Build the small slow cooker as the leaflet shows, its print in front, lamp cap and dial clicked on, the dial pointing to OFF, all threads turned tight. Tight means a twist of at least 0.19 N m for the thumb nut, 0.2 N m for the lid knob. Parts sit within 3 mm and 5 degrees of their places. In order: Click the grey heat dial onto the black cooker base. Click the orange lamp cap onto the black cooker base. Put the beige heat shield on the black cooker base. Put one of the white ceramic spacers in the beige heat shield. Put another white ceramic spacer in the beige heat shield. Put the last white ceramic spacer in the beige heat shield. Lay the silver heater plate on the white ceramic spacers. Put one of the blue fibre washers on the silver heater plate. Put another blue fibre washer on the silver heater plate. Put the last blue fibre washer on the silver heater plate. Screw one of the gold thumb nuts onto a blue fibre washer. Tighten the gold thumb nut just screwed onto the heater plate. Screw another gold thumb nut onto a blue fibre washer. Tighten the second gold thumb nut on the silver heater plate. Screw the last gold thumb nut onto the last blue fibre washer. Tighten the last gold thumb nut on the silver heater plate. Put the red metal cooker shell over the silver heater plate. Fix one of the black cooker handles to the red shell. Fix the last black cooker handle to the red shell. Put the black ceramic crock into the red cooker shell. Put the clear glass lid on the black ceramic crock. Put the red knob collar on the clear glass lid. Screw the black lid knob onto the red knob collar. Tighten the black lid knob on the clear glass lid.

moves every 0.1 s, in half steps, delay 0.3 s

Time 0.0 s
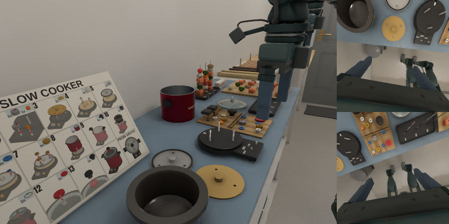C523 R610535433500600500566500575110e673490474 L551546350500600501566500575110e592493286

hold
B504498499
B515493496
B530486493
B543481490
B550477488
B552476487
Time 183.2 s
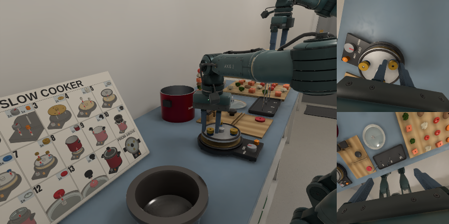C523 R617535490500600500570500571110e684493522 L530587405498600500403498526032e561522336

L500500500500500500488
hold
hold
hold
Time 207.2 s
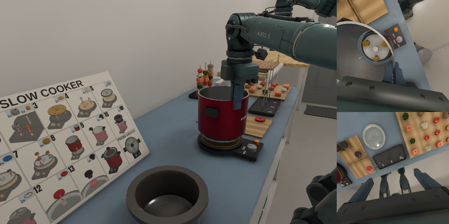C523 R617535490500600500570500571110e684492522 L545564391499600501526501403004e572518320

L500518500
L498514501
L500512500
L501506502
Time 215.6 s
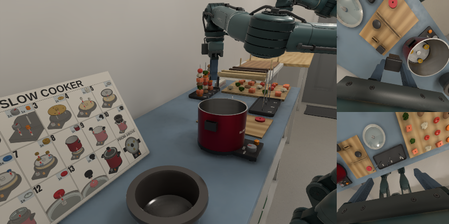C523 R617535490499600500570500571110e684493522 L538553436500600501504501400041e553513360

L478514381499418498500
L477512388500426500500
L483508415500446500500
L488506446497466499500
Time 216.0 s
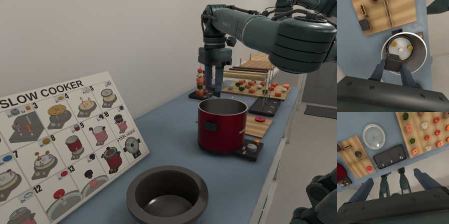C523 R617535490500600500570500571110e684493522 L532556407500600500562500422041e560516338

L495504477497484499500
L498500494
hold
hold
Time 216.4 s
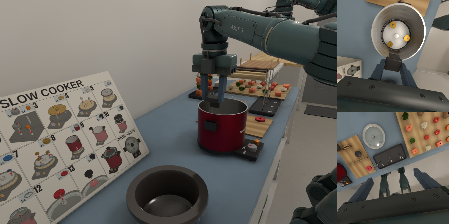C523 R617535490500600500570500571110e684493522 L529557394500600500582500442041e565517329

L493502490
L484504479501500502500
L481512474503500501500
L485520477
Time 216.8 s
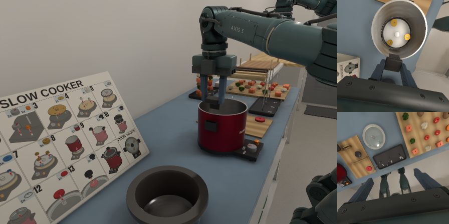C523 R617535490500600500570500571110e684493522 L528557393500600500582500443041e565517329

L492528488
L499532498
L501528502
L500520500
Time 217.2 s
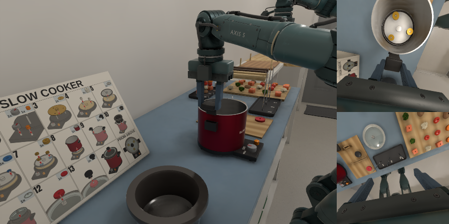C523 R617535490500600500570500571110e684493522 L525561389500600501582501443041e567518326

L500516500
L500516500
L500510500
hold
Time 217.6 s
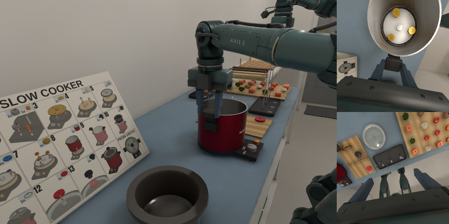C523 R617535490500600500570500571110e684493522 L525566389500600501582501443041e567518326

hold
L500508500
L500518500
L500522500
L500518500
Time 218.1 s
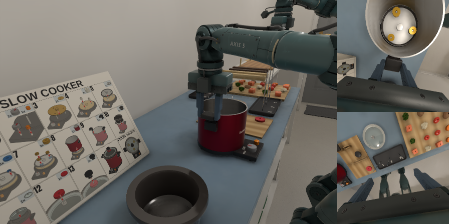C523 R617535490500600500570500571110e684493522 L525567389500600501582501443041e567518326

L500510500
hold
hold
L500502500500500500510
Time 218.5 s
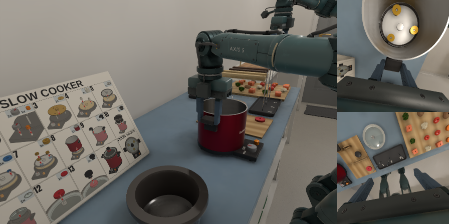C523 R617535490500600500570500571110e684493522 L525571389500600501582501443041e567519326

L500502500500500500508
hold
hold
hold
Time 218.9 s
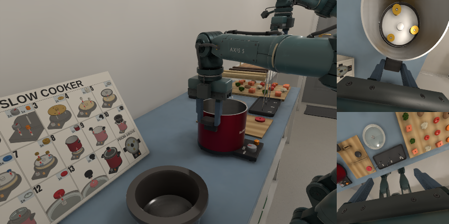C523 R617535490500600500570500571110e684493522 L525572389500600501582501443051e567519326

hold
L500482500
L501462504500498500500
L503448527498486501500e487488520
Re503496501 L506448553498470501497e475484538
